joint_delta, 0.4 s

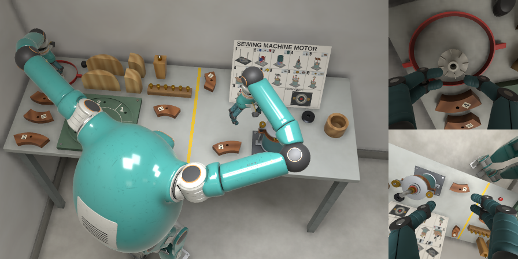R joints 106 75 -65 113 110 -100 -78, 413 -215 307, 0 0 -100, -78 62 0, 67, tips 0 -43 146, 12 41 147, -12 41 147. L joints 63 105 -100 62 -44 57 -120, 267 747 61, 0 -1 -100, 25 -97 0, 35, tips 0 26 129, 12 -25 131, -12 -26 131. Torso joints 460. Base. Camera -429 -578 1668, 43 31 -85, 57 -82 -1

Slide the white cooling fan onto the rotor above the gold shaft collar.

R500500500500500500500499t500500500i500500500m500500500 L480481496489520479485499t500500500i500500500m500501500 B500500500
